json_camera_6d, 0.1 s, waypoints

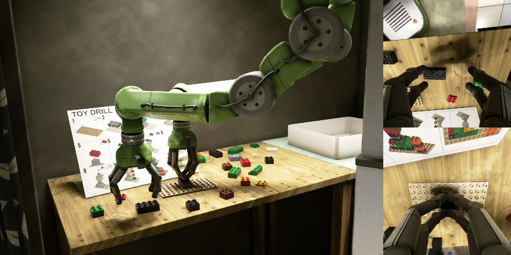R -26 154 1152, 3 98 19, 93 -10 36, 0, tips 18 -7 146, 18 5 147, -18 6 146, -18 -5 147. L -152 180 949, -1 95 32, -94 11 -34, 80, tips 18 48 147, 18 -47 146, -18 -47 146, -18 48 146. Base. Camera 427, -4 -98 -20
{"right": {"position": [-0.026, 0.154, 1.152], "rotation": [-0.375, -0.166, 0.912, 0.926, -0.104, 0.362], "gripper": 0.000, "thumb": [0.018, -0.007, 0.146], "index": [0.018, 0.005, 0.147], "middle": [-0.018, 0.006, 0.146], "ring": [-0.018, -0.005, 0.147]}, "left": {"position": [-0.152, 0.180, 0.949], "rotation": [0.354, 0.297, -0.887, -0.935, 0.107, -0.337], "gripper": 0.080, "thumb": [0.018, 0.048, 0.147], "index": [0.018, -0.047, 0.146], "middle": [-0.018, -0.047, 0.146], "ring": [-0.018, 0.048, 0.146]}, "base": [0.000, 0.000, 0.000]}

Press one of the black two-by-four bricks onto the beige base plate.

{"right": {"position": [-0.023, 0.148, 1.150], "rotation": [-0.374, -0.176, 0.910, 0.927, -0.109, 0.360], "gripper": 0.000, "thumb": [0.018, 0.009, 0.138], "index": [0.018, -0.019, 0.132], "middle": [-0.018, -0.017, 0.133], "ring": [-0.018, 0.019, 0.132]}, "left": {"position": [-0.151, 0.180, 0.949], "rotation": [0.364, 0.291, -0.885, -0.931, 0.107, -0.348], "gripper": 0.080, "thumb": [0.018, 0.048, 0.147], "index": [0.018, -0.048, 0.146], "middle": [-0.018, -0.048, 0.146], "ring": [-0.018, 0.048, 0.146]}, "base": [0.001, 0.000, 0.001]}
